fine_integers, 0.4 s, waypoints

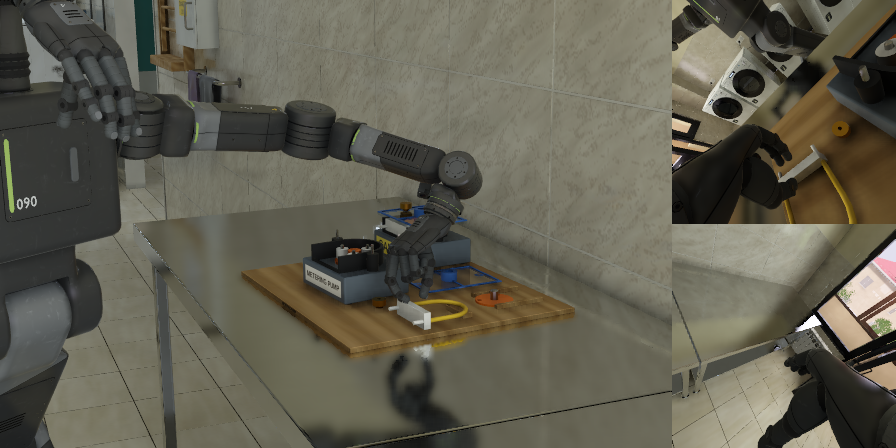R 463 -198 451, 0 0 -100, 100 0 0, 96, tips 15 -12 123, 21 106 124, 4 106 125, -13 107 122, -28 104 102. L 394 502 62, 14 -6 -99, 43 90 1, 24, tips 15 -27 124, 24 -66 125, 6 -67 125, -10 -40 66, -21 -39 60. Camera 1436 -937 616, -63 74 -23, 77 64 -2
46311,-19757,45086,-22195,-22210,15,9600,1493,-1202,12307,2112,10564,12424,394,10633,12533,-1255,10668,12163,-2816,10435,10223,39351,50206,6195,6571,29123,-435,2404,1530,-2730,12395,2364,-6607,12499,616,-6660,12550,-979,-4045,6623,-2122,-3926,5982

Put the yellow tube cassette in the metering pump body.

46270,-19766,45103,-22211,-22237,-69,9600,1492,-1200,12307,2112,10562,12425,393,10631,12533,-1256,10666,12164,-2816,10434,10224,39377,50487,4795,6468,29141,-455,1409,1530,-3130,12495,2368,-6056,12538,615,-5965,12555,-981,-4044,6630,-2058,-3958,5897
